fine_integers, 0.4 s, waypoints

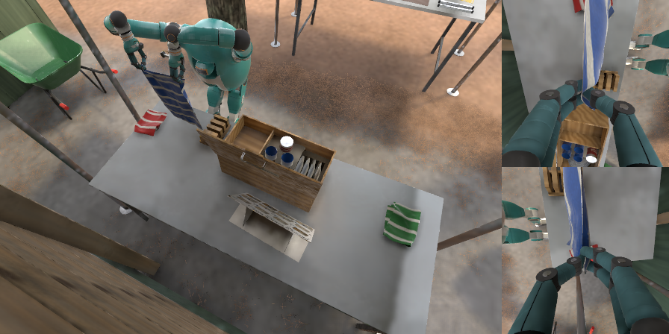R 453 -160 460, 14 23 -96, 99 -2 14, 0, tips 0 -2 144, 12 1 146, -12 3 147. L 454 67 454, 16 -6 -99, -99 2 -16, 0, tips 0 4 146, 12 -2 147, -12 -2 146. Base. Camera 1235 861 1382, -43 -23 -87, -42 91 -3
45339,-15981,46004,-21637,-21468,-4042,0,0,-212,14387,1151,95,14566,-1151,261,14715,45429,6663,45393,-21391,21904,-2400,0,0,444,14558,1151,-228,14738,-1152,-245,14633,0,0,0

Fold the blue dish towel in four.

45342,-15967,46013,-21623,-21487,-4030,18,0,2347,12641,1152,-2028,13320,-1152,-2045,13297,45426,6694,45373,-21383,21902,-2380,0,0,-2434,12656,1151,2167,13294,-1152,1952,13373,1,6,2
